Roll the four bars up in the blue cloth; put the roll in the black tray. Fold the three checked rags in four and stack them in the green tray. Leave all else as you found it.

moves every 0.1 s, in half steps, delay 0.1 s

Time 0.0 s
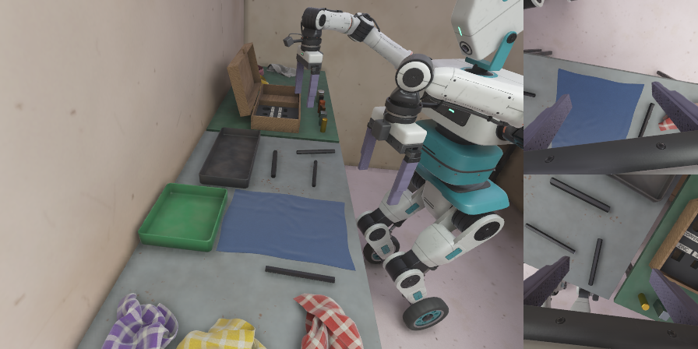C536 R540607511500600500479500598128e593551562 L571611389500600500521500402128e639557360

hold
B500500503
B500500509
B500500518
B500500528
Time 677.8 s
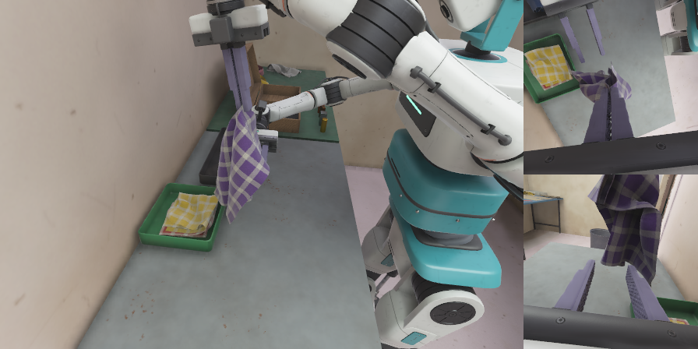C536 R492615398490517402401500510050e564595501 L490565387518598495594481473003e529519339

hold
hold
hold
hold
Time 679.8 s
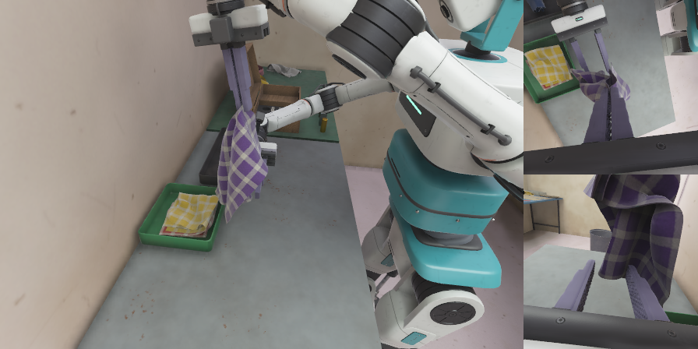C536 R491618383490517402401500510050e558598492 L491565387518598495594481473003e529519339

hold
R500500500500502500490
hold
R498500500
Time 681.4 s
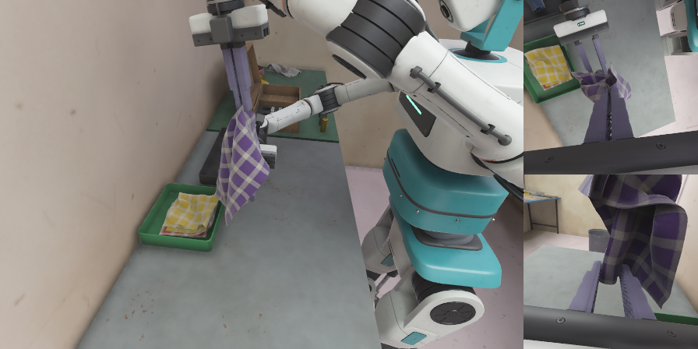C536 R490618381489517402401500511030e558598492 L491565387519598495594481473003e529519339

hold
R500500500500500500490
hold
hold
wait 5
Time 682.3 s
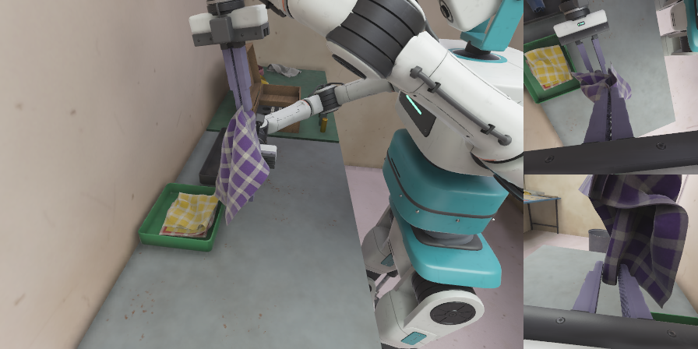C536 R490618381489517402401500511020e558598492 L491565387518598495594481473003e529519339

R500500500500500500490
R500500500500500500490
R502500500500500500493
R502500500500500500493
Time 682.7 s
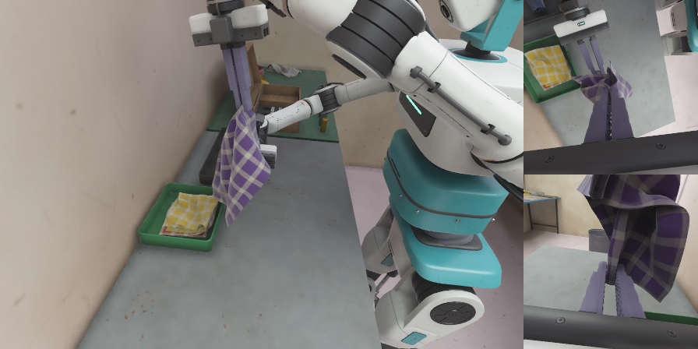C536 R490618381489517402401500511014e558598492 L491565387519598495594481473003e529519339

R502500500500500500493
hold
hold
hold
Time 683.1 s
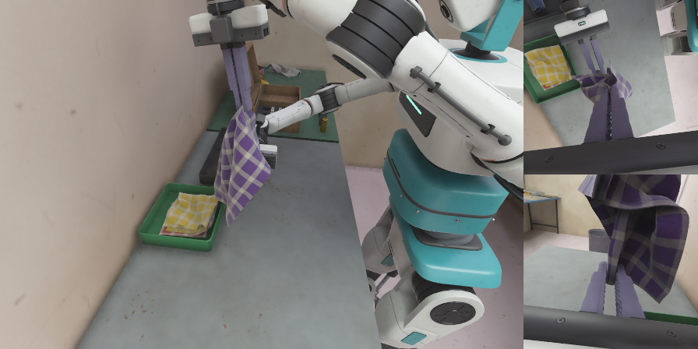C536 R491618381489517402401500511013e558598492 L491565387519598495594481473003e529519339

hold
hold
hold
hold
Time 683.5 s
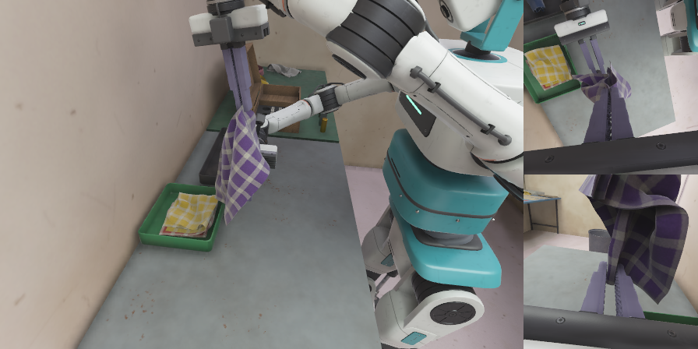C536 R491618381489517402401500511013e558598492 L491565387519598495594481473003e529519339

hold
hold
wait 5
R502498504504500500500 L500500496500496500500
R503494508508500499500 L501500492502492502500
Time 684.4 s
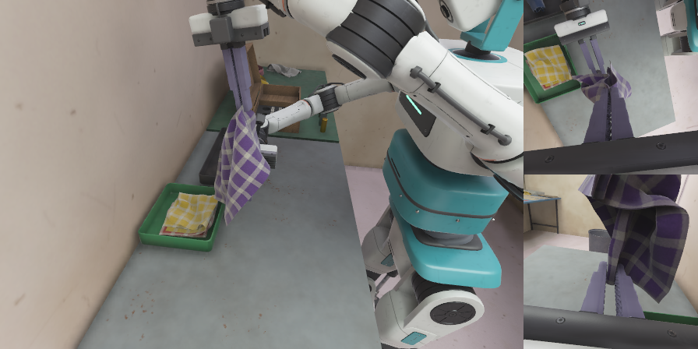C536 R491618381489517402401500511013e558598492 L491565387519598495594481473003e529519339

R507486513516500498500 L502498484503486506500e507484456
R510482517522498498500 L502496478505480509500
R512476521528498497500 L505496470507474511500
R513476526533498496500 L504498468509470511500
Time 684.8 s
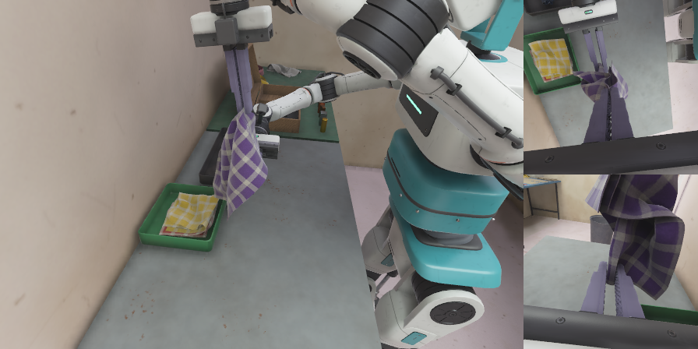C536 R492615384489530405401500511013e556590497 L491565383514599499598486484003e530517331

R515472528535500496500 L504498466509468509500
R517468530537500496500 L506496464509466507500
R519466530539500494500e485400508 L508496465509464507500
R517466528539498494500e482400496 L508496465508464505500
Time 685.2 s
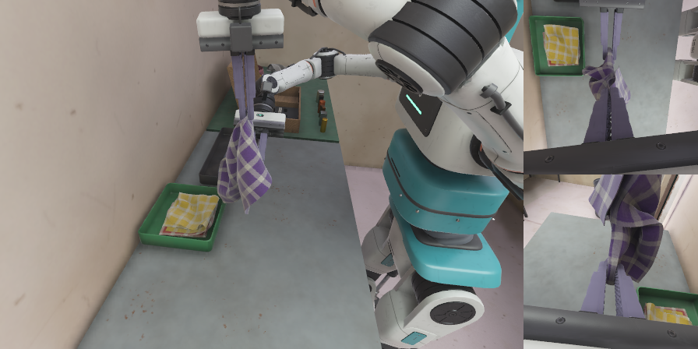C536 R495608391490554417401500511013e553571502 L492564375506599508599493508003e534515315

R517466524537498496500e485414488 L506498466506468503500
R518466520533500496500 L505500470504470498500e521498460
R518462518531500495500 L507500475504470496500
R520460516531500495500 L511500477502470496500
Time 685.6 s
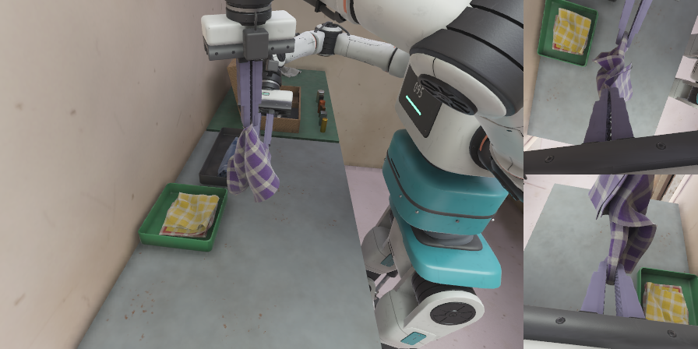C536 R499602395492573432401500511013e550552501 L493564369502599513595494530003e538514304

R523454515533500496500 L513504475501470494500
R525448515535500496500 L513504473501468494500
R527444515535498496500 L513506473501466494500
R527442513533498496500 L513506473501466494500
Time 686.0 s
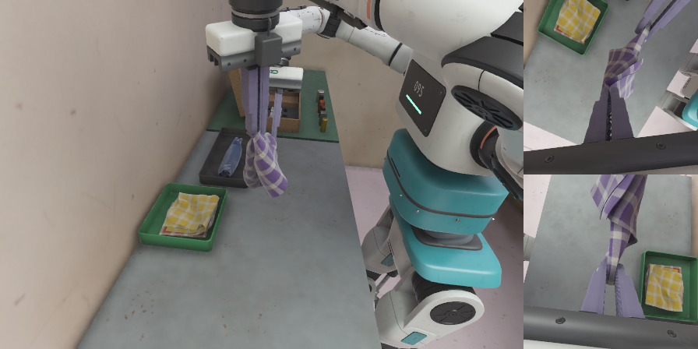C536 R504590399495589454401500511013e548537494 L496564363502599515584490554003e542514297

R527442513533500496500 L515508475501466494500
R525446511530500497500e504438450 L515506477501468494500
R523452509527500497500e505446456 L515506477500470496500e521496478
R519460508521500496500e504460462 L512506479500474496500
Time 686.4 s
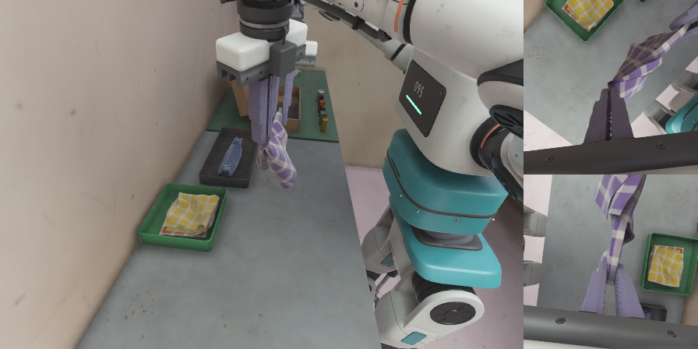C536 R510578402497597476401500511013e548524484 L499566358502599517567486573003e545515291

R513472506514500498500 L512506485500478496500
R508484505510500499500 L509506487498480496500
R502492502 L505504491498486496500
L503502494500492498500
